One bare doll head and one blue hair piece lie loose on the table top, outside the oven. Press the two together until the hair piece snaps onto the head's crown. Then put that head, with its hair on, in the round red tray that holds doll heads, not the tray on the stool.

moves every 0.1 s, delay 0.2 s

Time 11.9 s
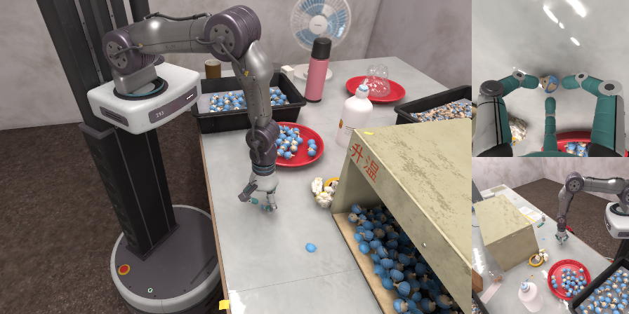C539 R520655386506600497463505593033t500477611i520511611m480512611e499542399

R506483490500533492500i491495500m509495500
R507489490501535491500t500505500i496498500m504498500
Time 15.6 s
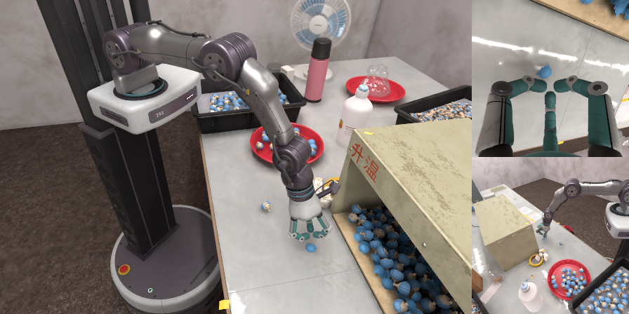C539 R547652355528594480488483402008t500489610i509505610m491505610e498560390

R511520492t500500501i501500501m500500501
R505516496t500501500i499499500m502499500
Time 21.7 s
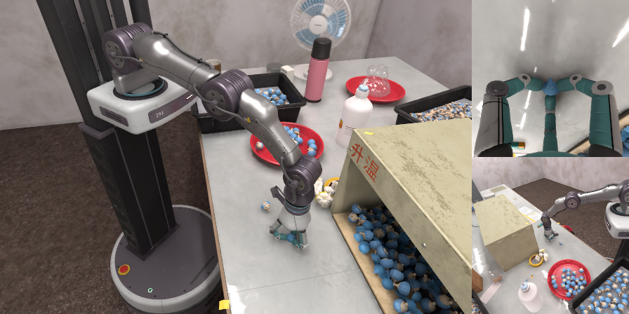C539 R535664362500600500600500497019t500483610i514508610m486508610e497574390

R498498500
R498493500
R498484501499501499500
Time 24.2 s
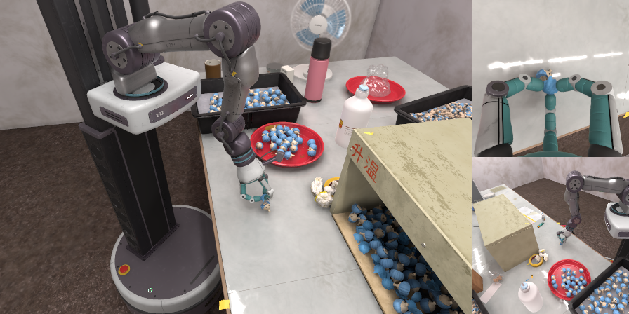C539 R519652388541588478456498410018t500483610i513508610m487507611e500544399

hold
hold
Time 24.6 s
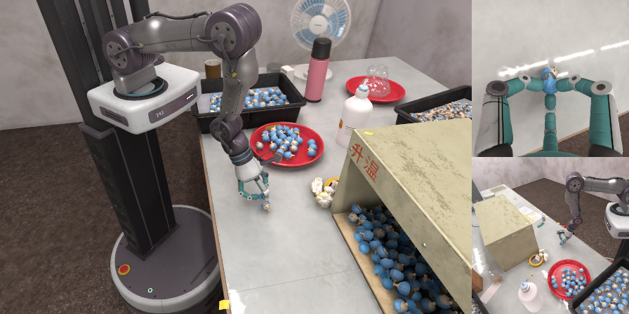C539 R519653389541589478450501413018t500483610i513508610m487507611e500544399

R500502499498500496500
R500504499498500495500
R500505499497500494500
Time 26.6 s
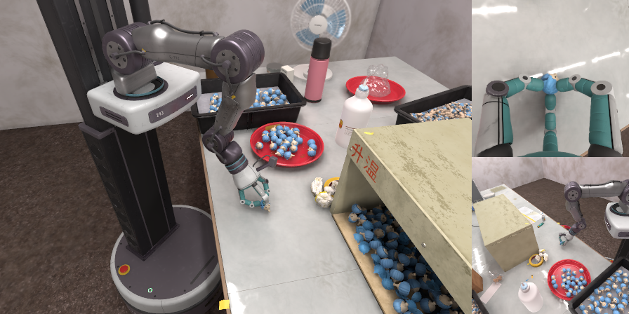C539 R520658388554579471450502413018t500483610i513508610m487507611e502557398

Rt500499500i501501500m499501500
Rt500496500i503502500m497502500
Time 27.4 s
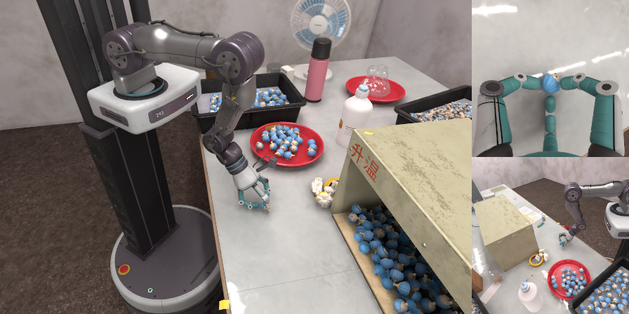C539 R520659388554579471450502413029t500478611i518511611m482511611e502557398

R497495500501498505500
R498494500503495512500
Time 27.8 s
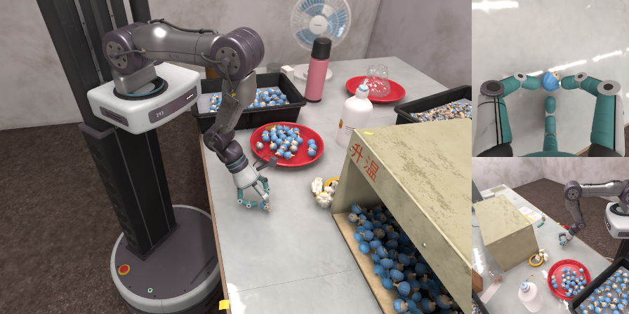C539 R519658389548584474453500412030t500478611i519511611m481511611e502553399

R502496498507489522500
R502496497507489522500
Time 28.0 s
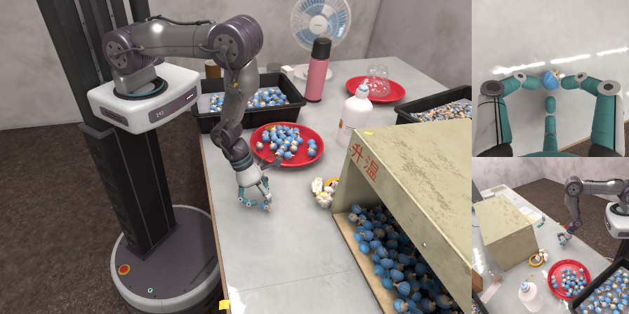C539 R520657388536591480460496409030t500478611i519511611m481511611e501547399

R503497497508489520500
R502498498507492516500
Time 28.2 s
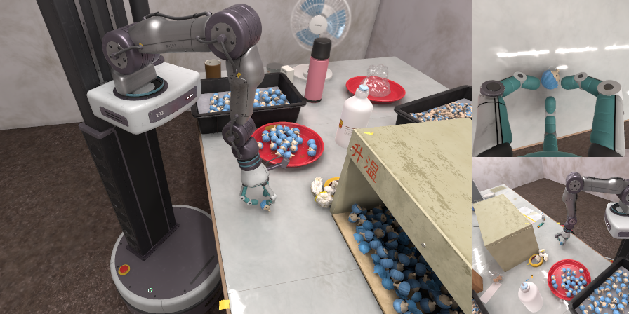C539 R520656388523596487468495405030t500478611i519511611m481511611e500544399

R500499500505495510500
R499499500502497505500
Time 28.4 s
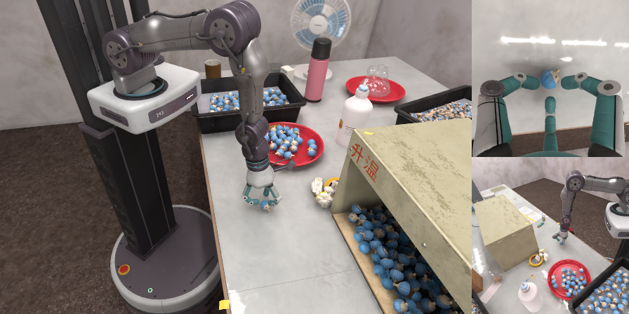C539 R521656388512599493474497403030t500478611i519511611m481511611e500543399

R499499500501499502500
hold
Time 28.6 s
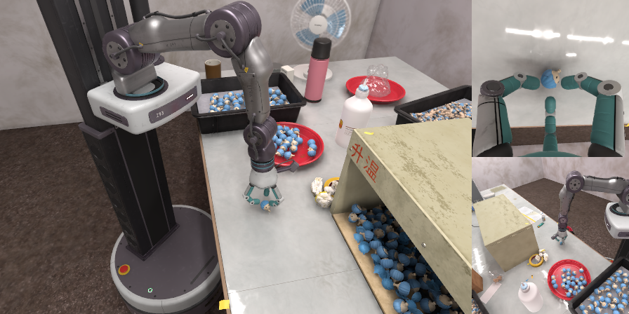C539 R521656388508600496477498403030t500478611i519511611m481511611e500543399

hold
Rt500506500i495497500m505497500
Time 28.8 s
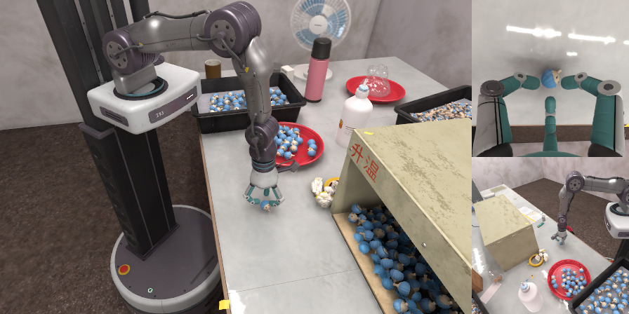C539 R521656388507600496477498403030t500478611i519511611m481511611e500544400

Rt500504500i496498499m504498499
Rt500507497i490494495m509495495
Rt500503500i496498500m504498500
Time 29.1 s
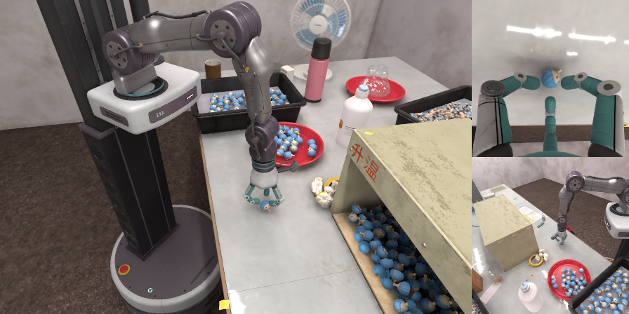C539 R521656388507600496477498403025t500481611i517510611m483510611e500544400

Ri497499502
Rt500501502i498499503m502499503
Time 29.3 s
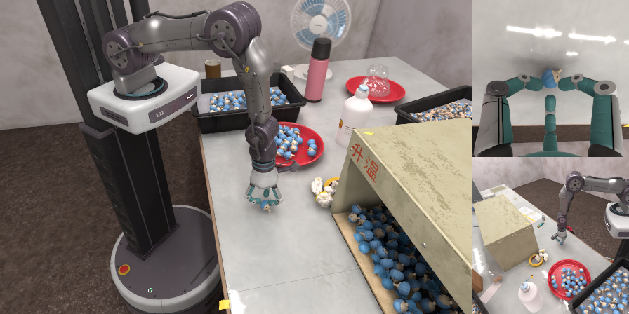C539 R521656388507600496477498403016t500484609i513507609m487507608e500544400

Rt500503501i497498501m503498501
Rt500504501
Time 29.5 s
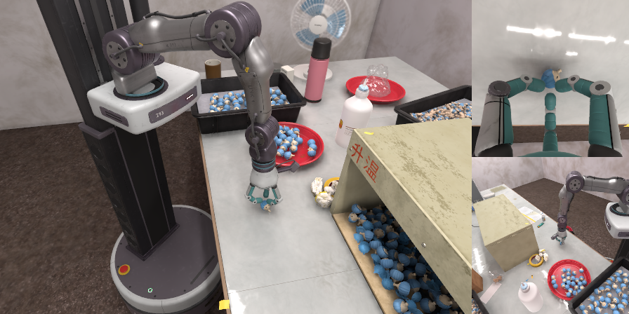C539 R521656388507600496477498403014t500485611i512507611m488507611e500544400

Rt500504497i493496495m506496495
Rt500510493i486492488m514492489
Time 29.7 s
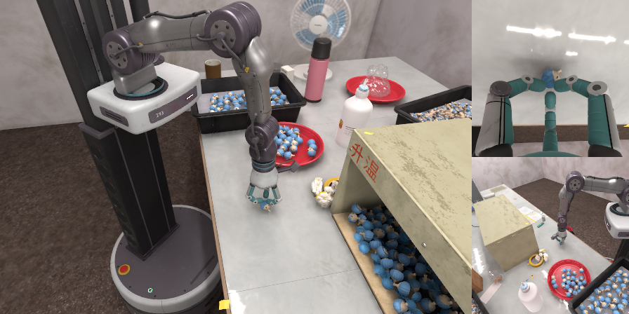C539 R521656388507600496477498403010t500488611i510506611m490506611e500544400

Rt500502499i497498498m503498499
R499501499t500498503i504502504m496502504
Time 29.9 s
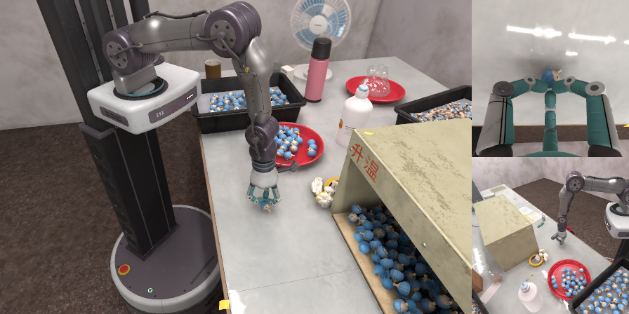C539 R521656388507600496477498403000t500492608i505503608m495503607e500544400

R499503499
R499504500i503502502
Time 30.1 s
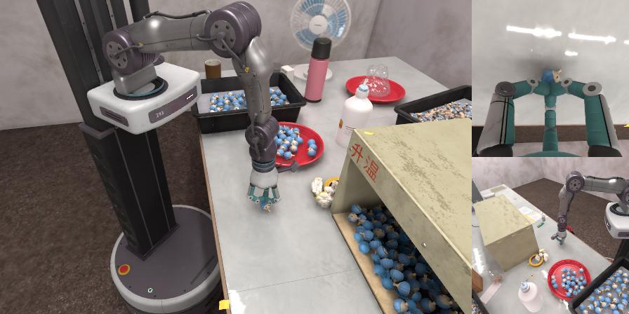C539 R521656388507600496477498403002t500491609i506503609m494503609e500544399

R499504500
R499504500
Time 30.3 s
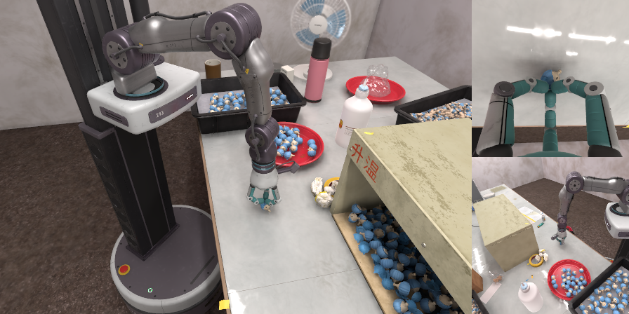C539 R521657388507600496477498403006t500490611i508505611m492505611e500545399

R499504499
hold
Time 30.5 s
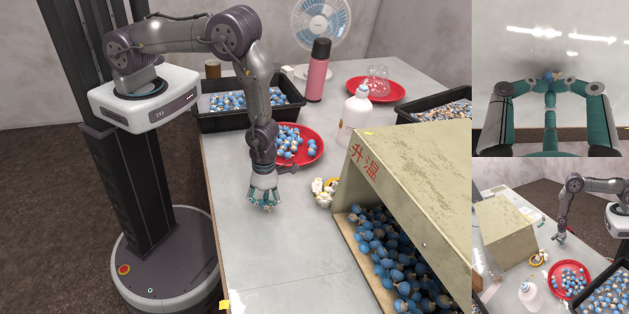C539 R521657388507600496477498403007t500490611i509505611m491505611e501545399

hold
R499501500
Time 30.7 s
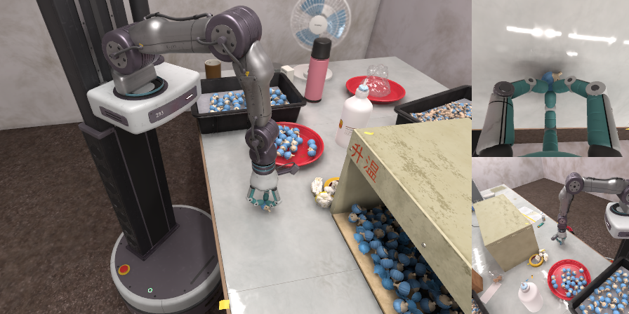C539 R521658388508600496477498403007t500490611i509505611m491505611e501546399

R499499500
R498497500t500500501
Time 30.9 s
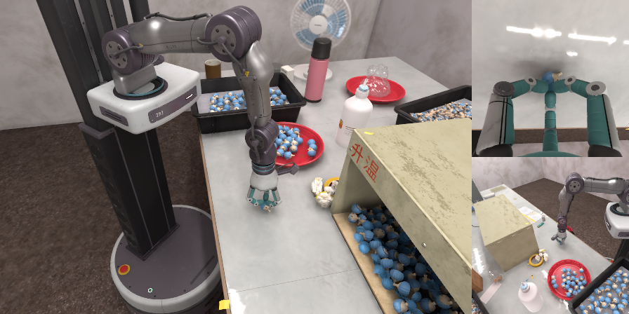C539 R521658388508600496477498403007t500490611i509505611m491505611e501546399

R498495500t500493501i506503501m494503501
R498495500t500485501i512507500m488507500
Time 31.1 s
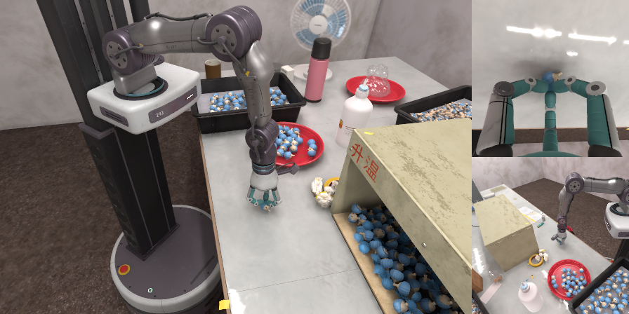C539 R521657388507600496477498403007t500490611i509505611m491505611e500545399

hold
Rt500492500
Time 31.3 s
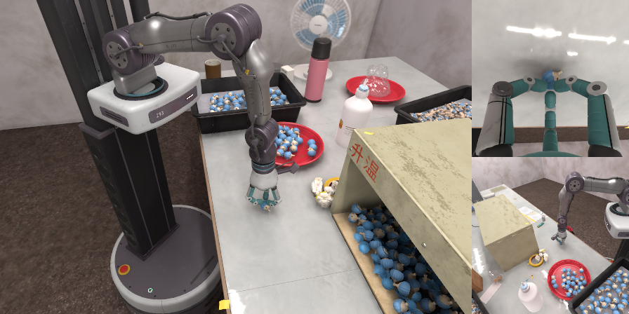C539 R521656388507600496477498403019t500483612i514508611m486508612e500544399

Rt500498499
hold
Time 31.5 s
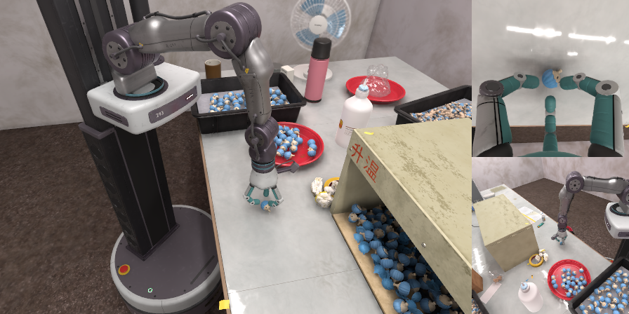C539 R520656388507600496477498403033t500475612i520511611m480511611e500544399

hold
hold
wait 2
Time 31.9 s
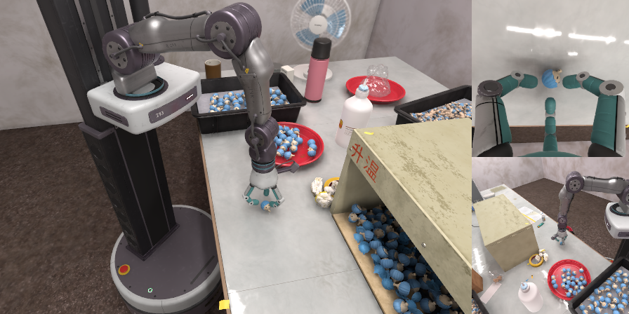C539 R521656388507600496477498403035t500475611i521512611m479512611e500544399

R500502499499500497500
R500505499497500494500
R501509499495500491500
R501511499494500489500
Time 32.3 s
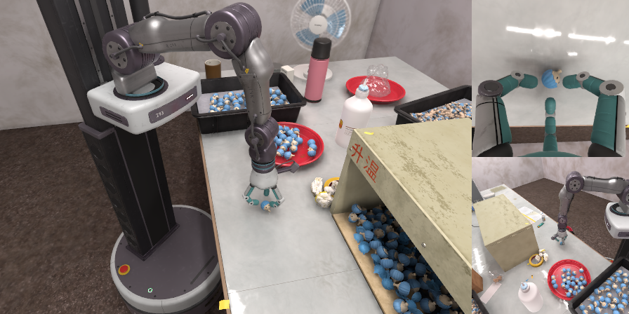C539 R521657388510599495477497403035t500475611i521512611m479512611e500545399

R500509499495500490500
R500505500496500493500
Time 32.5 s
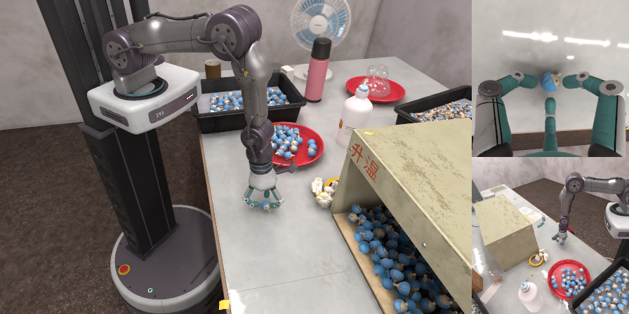C539 R521659387516598491476495403035t500475611i521512611m479512611e501547399

R499502500
hold
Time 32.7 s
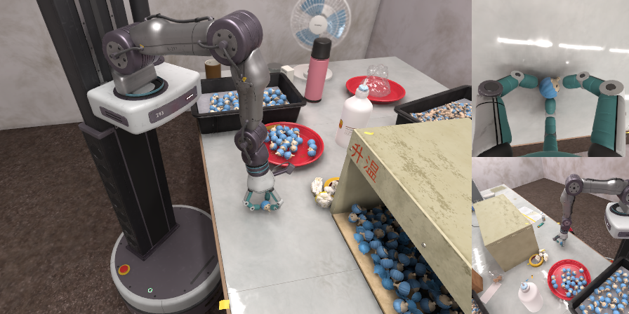C539 R522661387523597488476493403035t500475611i521512611m479512611e501548399

R499500499
Rt500506500i496497500m504497500
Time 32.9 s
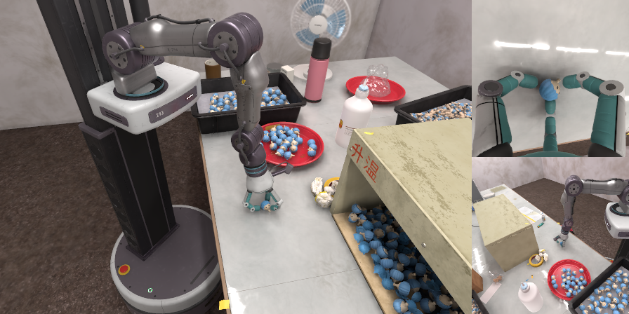C539 R522661387524596487476493403035t500475611i521512611m479512611e501549399

hold
Ri496497500m504497500
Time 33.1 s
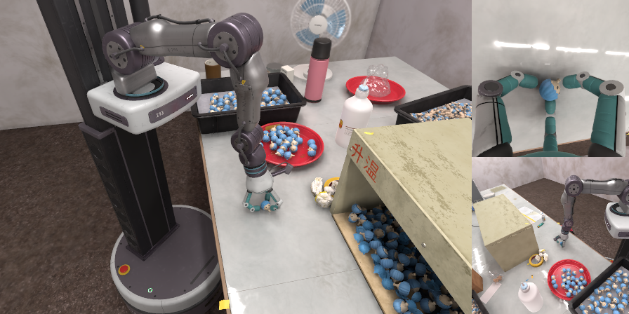C539 R522661387524596487476493403033t500477611i520512611m480512611e501549399

Rt500503500i496497500m505497500
Ri496497500
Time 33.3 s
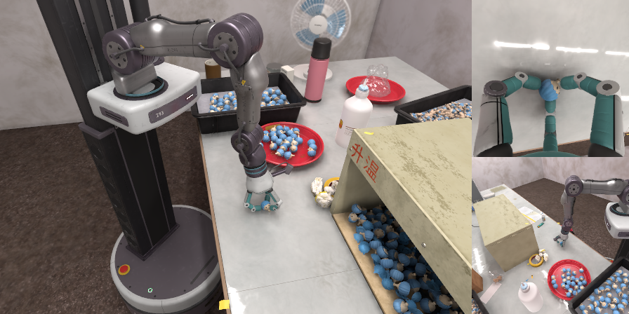C539 R522661387524596487476493403026t500481611i517510611m483510611e501549399

Rt500498500i498499500m500500499
Rt500500499i497498498m503498498
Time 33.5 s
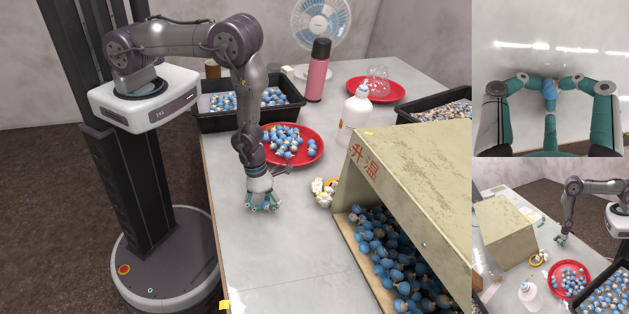C539 R522661387524596487476493403023t500481612i516509612m484509612e501549399

Rt500502498i496498497m504497497
Rt500501499i498499498m503498498
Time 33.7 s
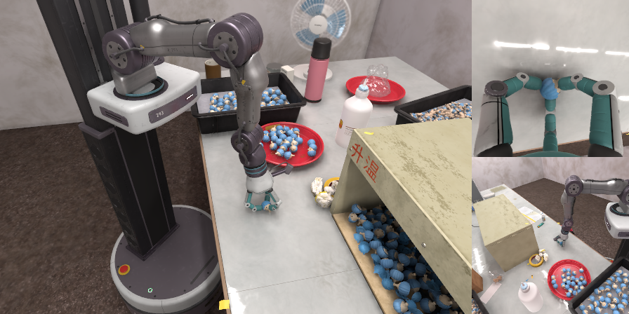C539 R522661387524596487476493403024t500480611i515509612m484509611e501549399

hold
hold
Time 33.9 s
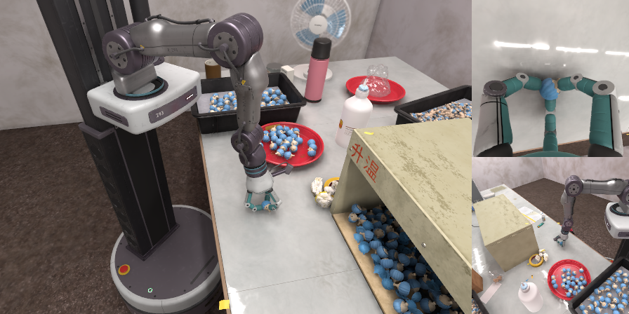C539 R522661387524596487476493403023t500481611i515509611m485509611e501549399

R499494500499500498500
R499486500498500497500
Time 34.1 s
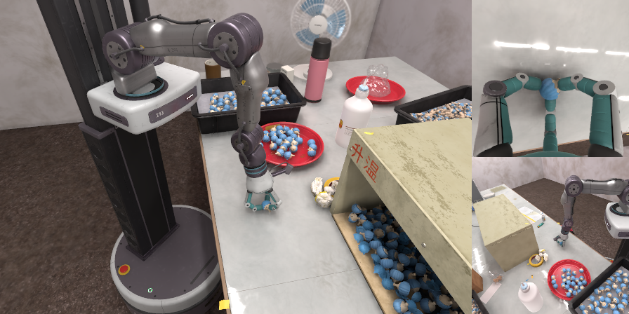C539 R522661387524596487476493403023t500480611i515509611m485509611e501549399

R499474502497500494500
R501464505496499492500
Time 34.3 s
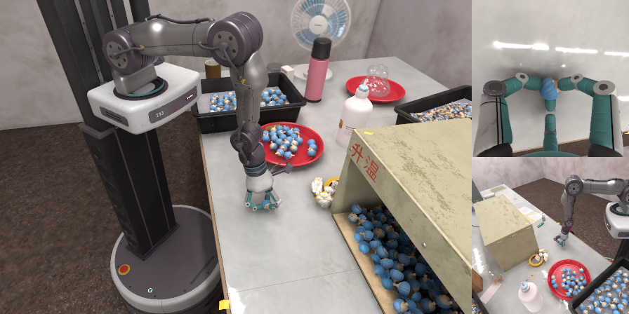C539 R522659387526595486476492403023t500480611i515509611m485509611e501547399

R506459515496498489500
R513460525496497486500t500501499i497498499
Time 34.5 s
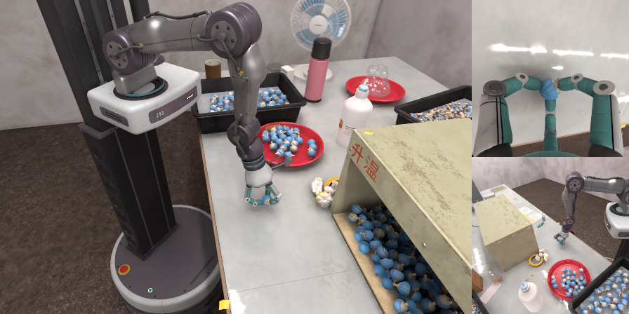C539 R523652388532593483476491403023t500480611i515509611m485509611e500540401

R520467535498495484500t500502499i497498498m503498498
R525476541500494485500
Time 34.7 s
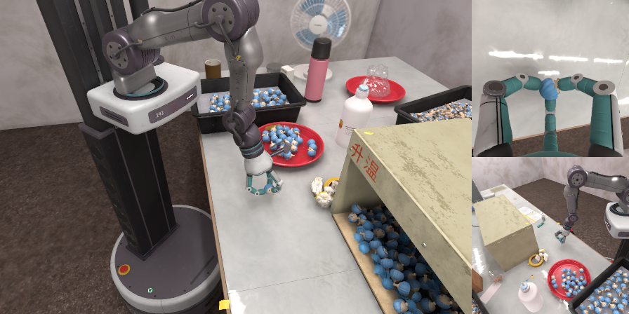C539 R525643393541590482477491403023t500480611i515509611m485509611e499534405

R528484545502494487500
R529489547504494491500m503498499
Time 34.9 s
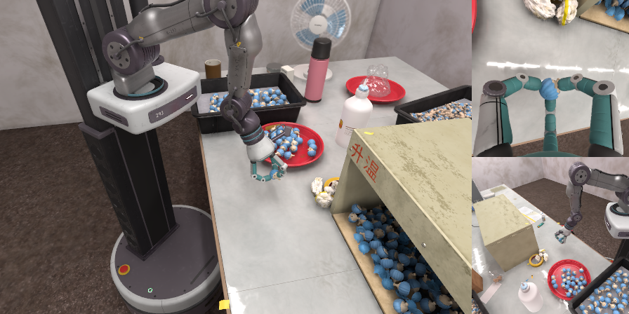C539 R531638401550585483480492402023t500481610i515509611m485509610e500532412

R529496548506494498500
R530503547508495505500
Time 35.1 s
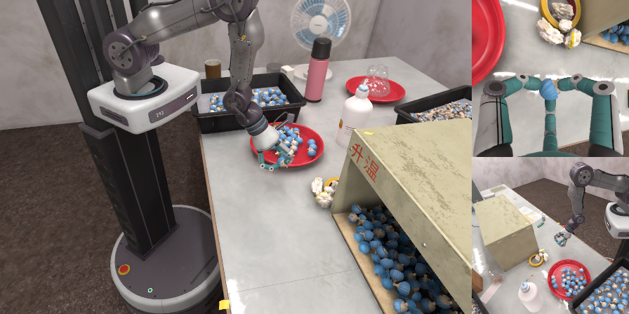C539 R537636410557581487484496401023t500481610i515509610m485509610e502531418

R530510546508496512500
R529515545507497516500
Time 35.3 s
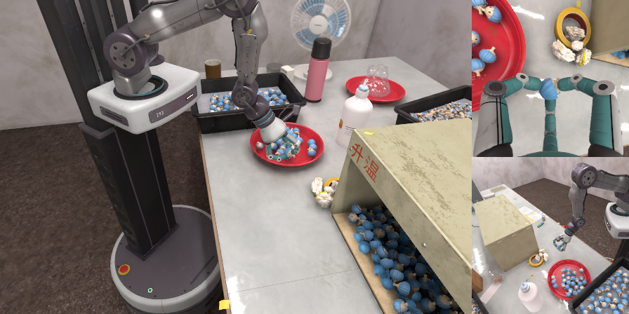C539 R543636419555583493487500401023t500481610i515509610m485509611e503531425

R526521540505498516500
R521528533503498514500
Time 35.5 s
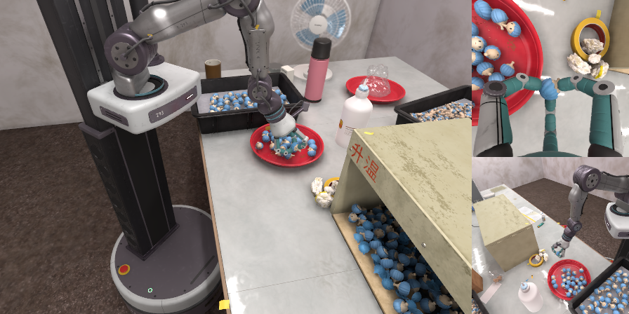C539 R549639428545589498489504401023t500481610i515509610m485509611e504533431

R513532522502499511500
R506532512501500507500
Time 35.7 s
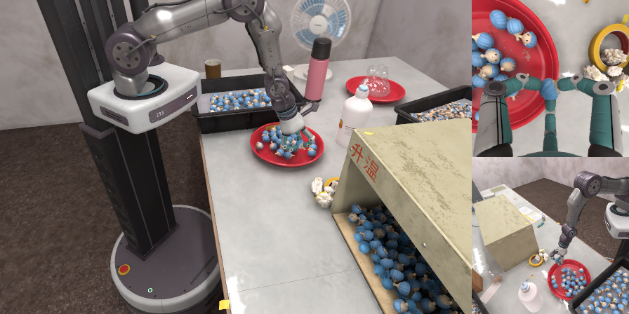C539 R554645435536593501490505401023t500481610i515509610m485509611e507540435

R502528504500500504500
R500523501i498498499m504498498
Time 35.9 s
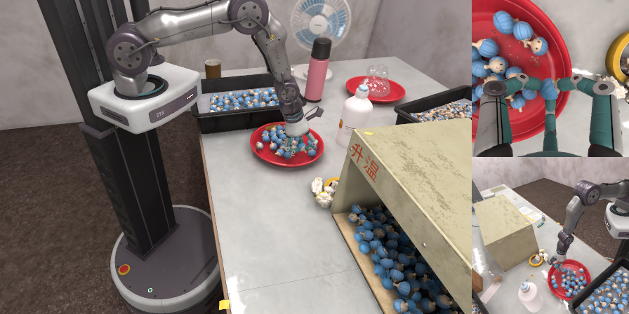C539 R555652438530595501489505401023t500481610i515509610m485509611e509547437

R500515500500500501500
R499509500
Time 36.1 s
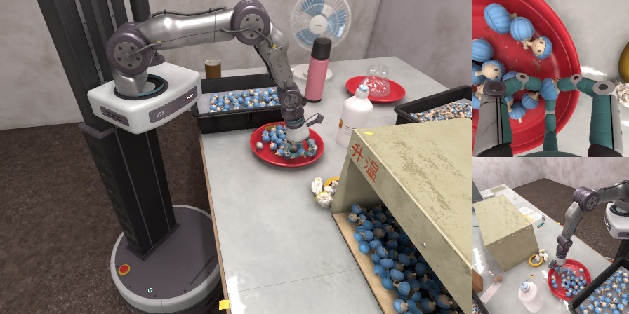C539 R555657439528596501490504401023t500481610i515509610m485509611e510552437

Ri497498499
R499501499
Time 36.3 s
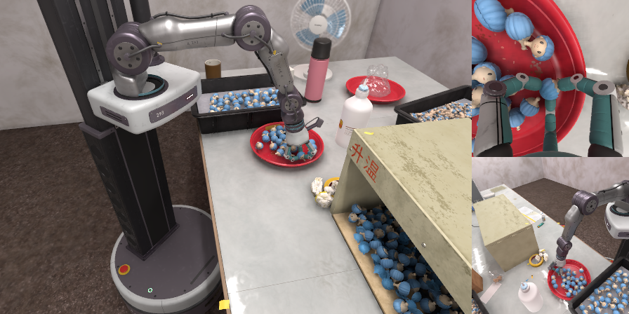C539 R555659439527596501490504401023t500481610i515509611m485509611e510554437

hold
hold
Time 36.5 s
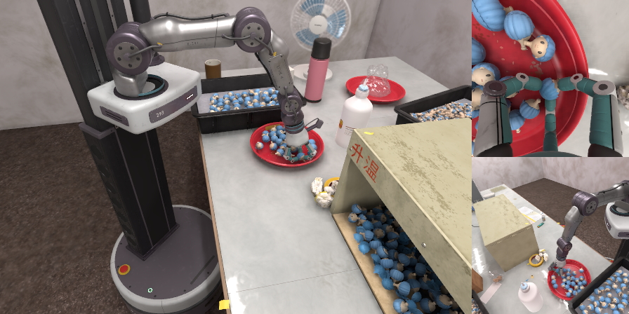C539 R555660439528596501490504401022t500481610i515509611m485509611e510554437

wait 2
Rt500501500i499499499m502499499
Rt500500499i499500500m501500500
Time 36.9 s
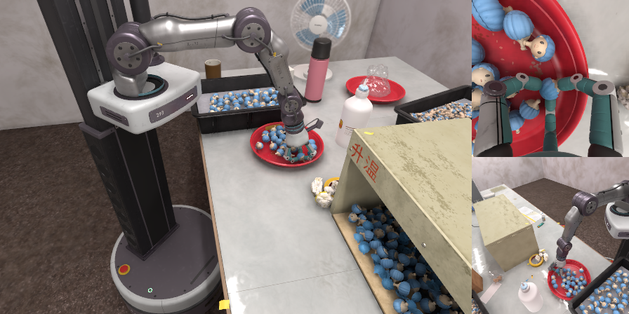C539 R555660439528596501490504401022t500481610i515509611m485509611e510555437

Rt500498500i502501500m498501500
Rt500496500i503502500m497502500
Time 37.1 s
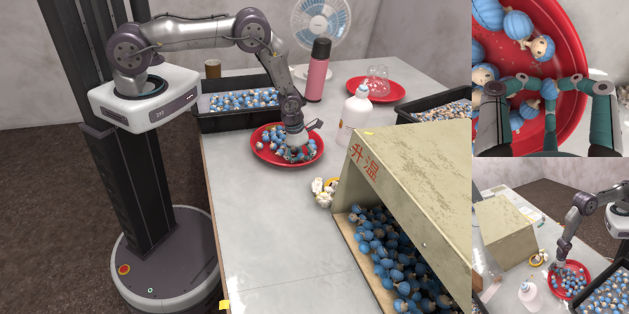C539 R555660439528596501490504401023t500481611i515509611m485509611e510555437

hold
Rt500499500
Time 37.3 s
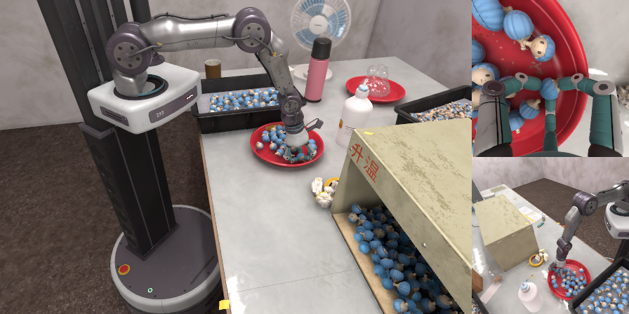C539 R555660439528596501490504401026t500479610i516509611m483510611e510555437

Ri503502500
hold
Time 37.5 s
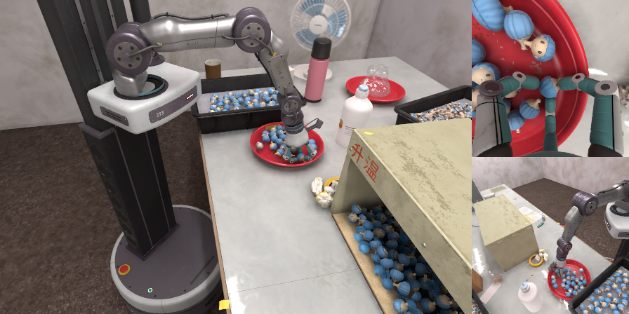C539 R555660439528596501490504401029t500477610i517510611m482510611e510555437

R498497499i503502501
R497493499
R495484499i502501501m499501500
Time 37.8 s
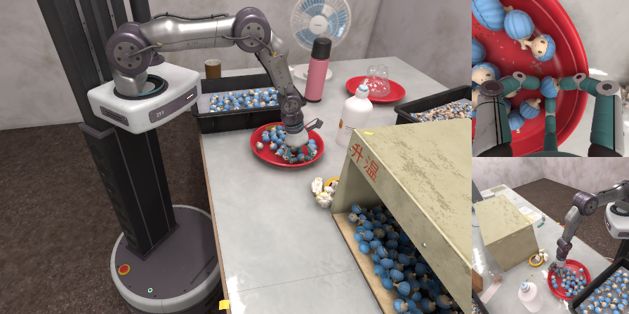C539 R555660439528596501490504401030t500478610i519511611m482511611e510554437

R492474499500500499500
R489466499500500496500i500500499
